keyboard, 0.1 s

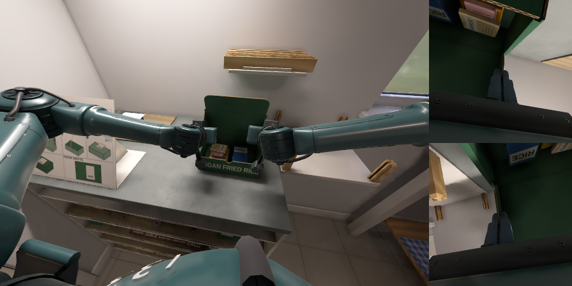R 167 290 404, 20 48 85, -97 -1 23, 2. L -37 316 448, 14 49 86, -99 1 15, 2. Base. Head 12 40. Camera 451, 0 64 77, 100 0 0

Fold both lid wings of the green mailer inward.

R> a1 f4 s3 i2 l1 x2 L> d8 f5 s7 i2 e1 l1 x2
